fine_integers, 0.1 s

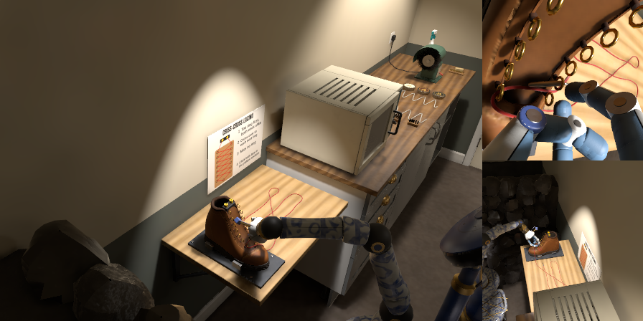R 615 26 940, 48 -51 -71, -37 -85 37, 18, tips 0 28 102, 10 5 147, -11 6 146. Base. Camera 121 1125 2038, 38 -75 -54, -87 -48 5
61457,2593,94037,25058,-3349,8099,1841,0,2803,10244,996,540,14665,-1066,604,14626,0,0,0

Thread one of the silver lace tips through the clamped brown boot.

61726,3327,93486,25584,-2877,7137,1830,0,2804,10092,979,543,14667,-1060,587,14629,-11,1,2
